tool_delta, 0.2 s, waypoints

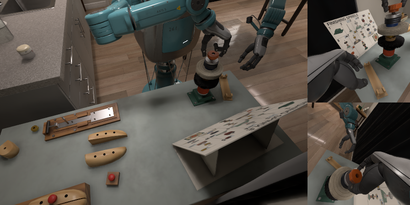R 210 395 526, -1 100 0, 100 1 -7, 31, tips 15 15 124, 15 78 125, 6 44 74. L 400 530 618, -46 89 0, 0 0 100, 33, tips 15 -23 124, 23 -71 125, 7 -71 125. Base. Camera 661, -4 80 60, 100 5 0

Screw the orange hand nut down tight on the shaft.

R499500500499500445499t500500500i500500500m500500499 L500500500500500500501t501499500i500500500m500499500 B500500500
